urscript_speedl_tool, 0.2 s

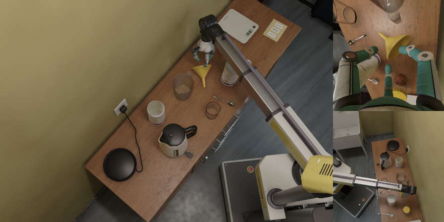R 184 1570 859, 0 94 -34, -12 33 93, 55, tips 0 -35 146, 31 18 146, -31 18 147. Camera 1721, -2 94 34, 100 2 0

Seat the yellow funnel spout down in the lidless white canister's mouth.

speedl(in_tool([0.024, -0.004, 0.002, 0.02, -0.21, -0.08]), a=5)
rq_move(156)
set_thumb([0.000, 0.000, 0.000])
set_index([0.000, 0.000, 0.000])
set_middle([0.000, 0.000, 0.000])
